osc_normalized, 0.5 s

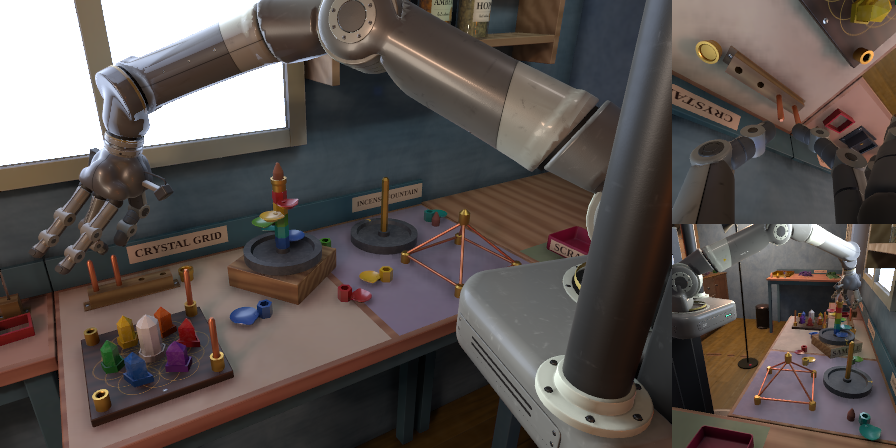R 558 639 127, 10 29 -95, -78 61 10, 19, tips 0 -22 175, 30 125 157, 0 20 178, -30 122 160. Camera -316 446 519, 88 -23 -42, -25 -97 -1

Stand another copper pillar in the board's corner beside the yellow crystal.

[0.017, 0.013, -0.048, 0.002, -0.006, 0.000, 0.74, 0.000, 0.000, 0.000, 0.000, 0.000, 0.000, 0.000, 0.000, 0.000, 0.000, 0.000, 0.000]
